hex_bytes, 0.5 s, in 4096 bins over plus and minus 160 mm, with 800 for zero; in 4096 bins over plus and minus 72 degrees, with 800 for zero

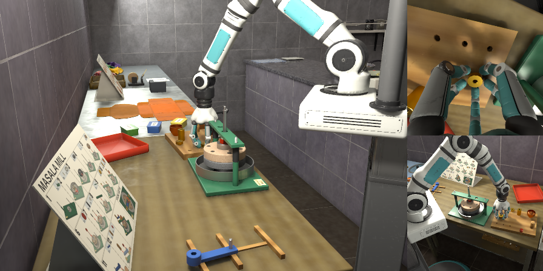R -1 484 1442, 0 100 0, -39 0 -92, 38, tips 0 -28 146, 25 -8 147, 16 22 147, -15 21 147, -26 -9 147. Base. Camera 1375, 0 30 95, 100 1 0

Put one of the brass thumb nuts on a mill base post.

805800805800800800D9380084F8007D48087FF7CD7B98028147E77FF856827803800800800
